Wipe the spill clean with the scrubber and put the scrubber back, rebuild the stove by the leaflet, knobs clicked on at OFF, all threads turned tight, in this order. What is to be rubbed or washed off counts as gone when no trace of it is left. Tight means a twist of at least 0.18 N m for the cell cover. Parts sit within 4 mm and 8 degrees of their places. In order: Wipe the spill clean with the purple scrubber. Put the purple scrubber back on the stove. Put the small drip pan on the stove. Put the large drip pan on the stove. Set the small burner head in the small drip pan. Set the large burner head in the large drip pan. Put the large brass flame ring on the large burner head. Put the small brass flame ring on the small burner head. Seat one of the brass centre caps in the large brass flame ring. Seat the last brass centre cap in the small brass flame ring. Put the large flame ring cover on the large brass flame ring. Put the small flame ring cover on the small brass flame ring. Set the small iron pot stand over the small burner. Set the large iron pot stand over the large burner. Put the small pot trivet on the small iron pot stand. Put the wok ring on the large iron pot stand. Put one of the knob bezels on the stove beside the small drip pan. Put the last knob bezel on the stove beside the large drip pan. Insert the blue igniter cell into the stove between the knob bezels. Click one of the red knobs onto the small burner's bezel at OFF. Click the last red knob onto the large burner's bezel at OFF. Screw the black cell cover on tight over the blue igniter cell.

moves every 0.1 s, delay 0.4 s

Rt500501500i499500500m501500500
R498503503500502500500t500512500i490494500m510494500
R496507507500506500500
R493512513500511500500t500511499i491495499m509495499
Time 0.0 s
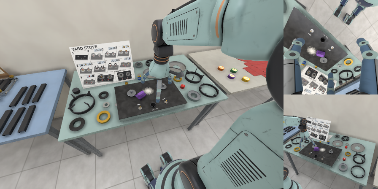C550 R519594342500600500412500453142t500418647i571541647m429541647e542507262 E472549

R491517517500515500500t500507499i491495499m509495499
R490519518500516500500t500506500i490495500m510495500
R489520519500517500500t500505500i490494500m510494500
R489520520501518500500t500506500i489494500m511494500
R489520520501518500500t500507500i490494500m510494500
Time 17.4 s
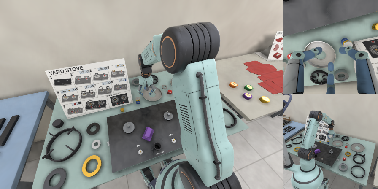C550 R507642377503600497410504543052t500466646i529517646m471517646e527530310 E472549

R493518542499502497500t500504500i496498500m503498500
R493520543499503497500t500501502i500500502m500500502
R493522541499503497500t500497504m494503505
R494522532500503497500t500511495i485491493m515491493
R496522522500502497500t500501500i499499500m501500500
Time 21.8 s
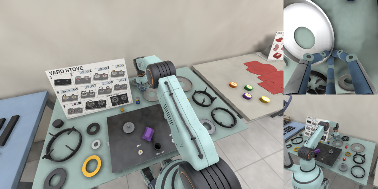C550 R502667407512599492416514553007t500487647i510506647m491505647e520570336 E472549

Rt500529482i469482470m533482468
Rt500531478i465481464m536479462
Rt500530477i466481464m536479461
Rt500530478i466481465m535479462
hold
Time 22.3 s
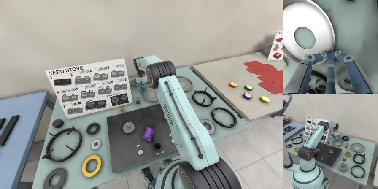C550 R502667407512599492416514553000t500490646i506503646m495503647e520570336 E472549

Rt500529479
hold
R500498500
R500496500499500499500
R500494500498500497500
R500493500498500496500
R499490501497500496500
R499487500497500495500
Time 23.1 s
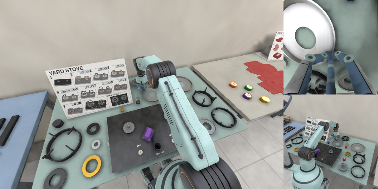C550 R502666407512599492416514553000t500491645i505503645m496503646e520570336 E472549

R500485500497500495500t500532475i464479460m538478457
R500482500498500496500t500533474i464478458m538478455
R500478500m538478456
R500472498
R504465488
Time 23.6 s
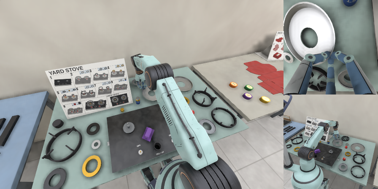C550 R502661407519597488418523552000t500491646i505503645m495503646e518573336 E472549

R508463476
R512469464
R515479456
R516487451
R516492450
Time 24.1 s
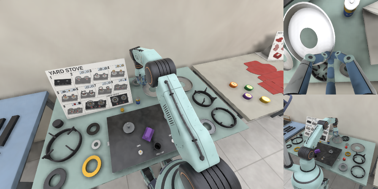C550 R503646403521597487418525552000t500491646i505503645m496503646e519566334 E472549

R516495449
R516498450
R516500449
R517502450
R518505453
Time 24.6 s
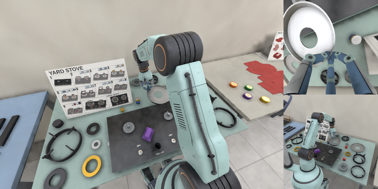C550 R512638379521597488418525552000t500491646i505503645m496503646e524537317 E472549

R518509459
R514518475
R509525491
R504522500
R501515501
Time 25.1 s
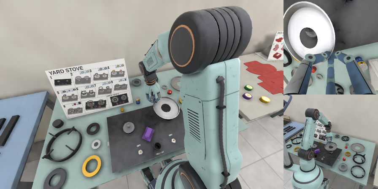C550 R522639352521597488418525552000t500491646i505503645m496503646e529521300 E472549

R500507500
hold
hold
hold
hold
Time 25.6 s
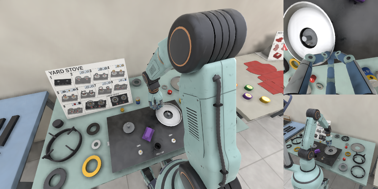C550 R525649348521597487418525552000t500491646i505503645m496503646e529523301 E472549

R500500500498500499500
R501502501495500497500
R501503502495500496500
R501504501
R500505500
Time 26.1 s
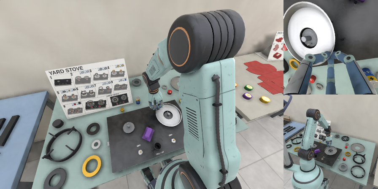C550 R525650348522597487418525552000t500491646i505503645m496503646e529523302 E472549

R500505499
R500505500
R500506500
R500506500
R500505500
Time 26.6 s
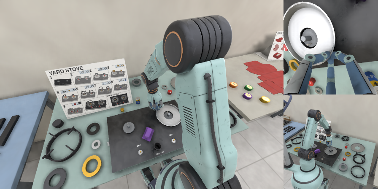C550 R526652348525595482419531551000t500491646i505503645m496503646e528526306 E472549

R500504500
R500505500
R500505500
hold
R500499500
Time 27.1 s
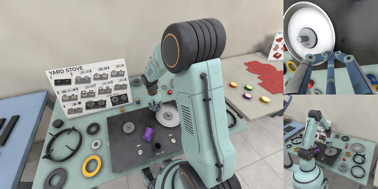C550 R526655348525595482419531550000t500491646i505503645m496503646e527527307 E472549

hold
hold
hold
hold
hold
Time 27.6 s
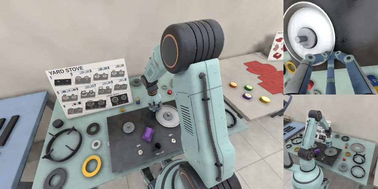C550 R526656348525595482419531550000t500491646i505503645m496503646e527528308 E472549

R500500500500500500500t500518489i478487483m523487482
Rt500501500i499500500m501500500
Rt500498500i502501500m498501500
Rt500496500i503502500m497502500
Rt500490499i509506500m489506500
Rt500486499i511507500m485509500
Rt500490500i511507501m483509500
Rt500497501i510506502m485509501
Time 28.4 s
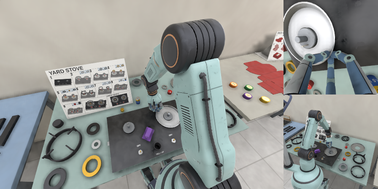C550 R526656348525595482419530551001t500488647i507504646m495503646e527528308 E472549

Ri508505502m488507502
Ri507505501
R500495500t500501500i506505502
R501483500500499500500i505504502m495504503
R506475508500496501500i500500501m502500502
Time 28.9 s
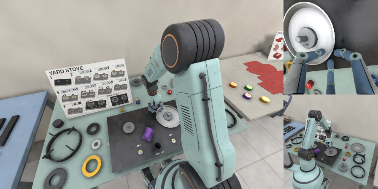C550 R526656348525595482419531551028t500475646i517509645m480511644e527528308 E472549

R514475523500492503500i497498500m506497500
R520483537500489504500i496497499m507496499
R524494544500488504500
R526502546501488503500
R526505547501488503500
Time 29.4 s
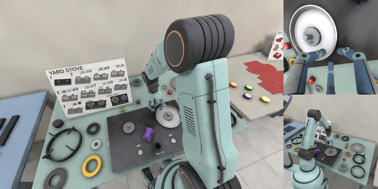C550 R527649350525595483418530548039t500477647i524514647m473516647e529525305 E472549

R526505547501487503500
R526506546502487503500
R526506547502488503500
R526506547502488502500
R526506547503487502500
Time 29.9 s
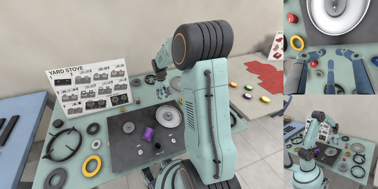C550 R539646373520597488407523529031t500477647i520512647m480512646e535530313 E472549

R525506547503487502500
R525507546502488502500
R525510545502488502500
R521515538503489502500
R515520527503491501500
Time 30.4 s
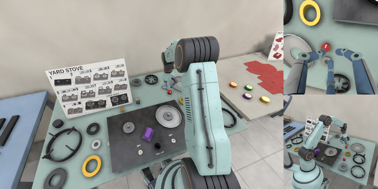C550 R553649399517598495402517507031t500477647i520512647m480512646e542544327 E472549

R508522516502493500500
R503519507501496500500
R500512502
hold
hold
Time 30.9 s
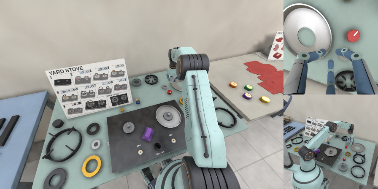C550 R565656420514599501402514486031t500477647i520512646m480512646e550563338 E472549

hold
R500500500
hold
hold
R500501501500501500500
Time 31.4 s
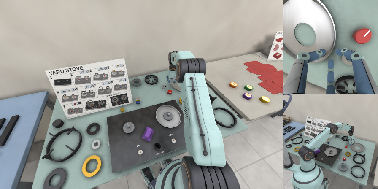C550 R565661422514599502402514483031t500477647i520512646m480512646e551568340 E472549

R499502503500502500500
R498503504500503500500
R498504504500504500500
R499504503
R500505501
R500505500
R500506500
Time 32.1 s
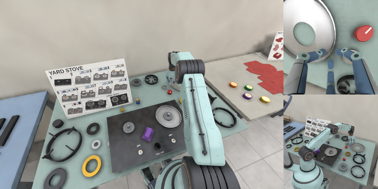C550 R565662424514599502402514487031t500477647i520512646m480512646e550570341 E472549

R500506500
R500506500
R500506500
R500506500
R500505500
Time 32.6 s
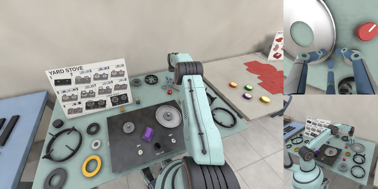C550 R565665424514599501402514488031t500477647i520512646m480512646e551572342 E472549

R500500500
hold
hold
hold
hold
hold
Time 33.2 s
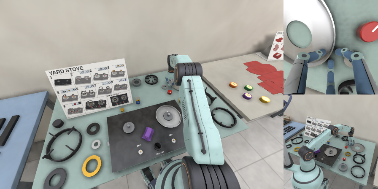C550 R565667424514599501402514488030t500477647i520511646m480512646e551574342 E472549

Rt500502500
Rt500505500i496498500m504498500
Rt500505500
R500499500t500505500i496498500
Rt500505500i496498500m504498500
Rt500505500i496498500m504498500
Rt500505500i496498500m504498500
Rt500505500i496498500m504498500
Rt500501500i496498500m504497500
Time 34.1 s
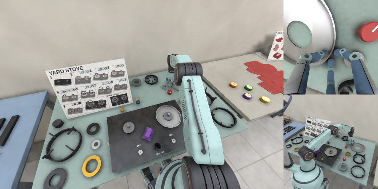C550 R565667424514599502402514488021t500483647i516509646m483510646e551574342 E472549

Ri496498500m504497500
Ri496497500m504497500
Ri496497500m504498500
Ri496497500m504497500
Ri495497500m505497500
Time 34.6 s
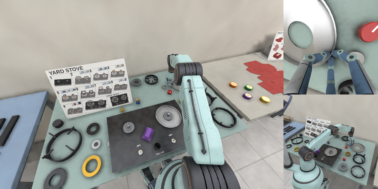C550 R565667424514599501402514488009t500488647i511506647m489507647e551574342 E472549

Rt500509496i490494494m510494494
Rt500523486i475485478m525485478
Rt500533476i464480460m536479460
Rt500534473i463479456m538479456
Rt500533474i463479457
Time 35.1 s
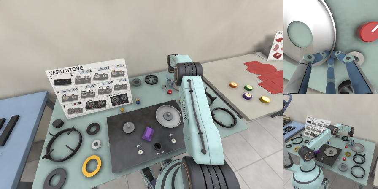C550 R565667424514599501402514488003t500487647i507503648m493504648e551574342 E472549

Ri463479458m537479458
Rt500532475
hold
R500499500
R499497500501500499500
R499495500501500496500
R499493500501500493500
R499491500501500491500
R499487500501500490500
